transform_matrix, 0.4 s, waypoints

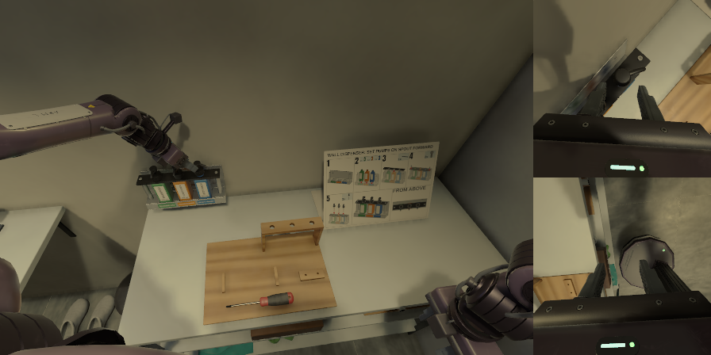R 325 -277 231, 2 -4 -100, -92 -38 0, 50. L 608 421 263, 41 -23 -88, -50 -87 0, 46. Base. Head 16 47. Camera 133 23 810, 65 19 -73, 28 -96 0
right matrix: 0.380 -0.925 0.021 0.325 -0.924 -0.381 -0.041 -0.277 0.046 -0.004 -0.999 0.231; gripper: 0.050
left matrix: 0.764 -0.501 0.407 0.608 -0.444 -0.866 -0.231 0.421 0.468 -0.004 -0.884 0.263; gripper: 0.046
base: 0.000 0.000 0.000
head: 0.280 0.820

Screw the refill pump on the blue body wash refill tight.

left matrix: 0.851 0.271 0.450 0.599 0.238 -0.963 0.129 0.402 0.468 -0.003 -0.884 0.276
